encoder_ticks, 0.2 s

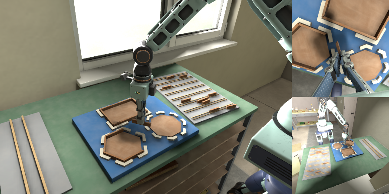R joints -3 47 30 101 -33 42 20, 482 217 89, -1 0 -100, 52 -85 0, 5. Torso joints 413. Base. Camera -1 645 620, 61 -57 -55, -66 -75 4
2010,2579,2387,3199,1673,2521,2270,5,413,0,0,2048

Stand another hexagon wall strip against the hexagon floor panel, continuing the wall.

1954,2604,2367,3155,1686,2525,2343,0,414,0,0,2048
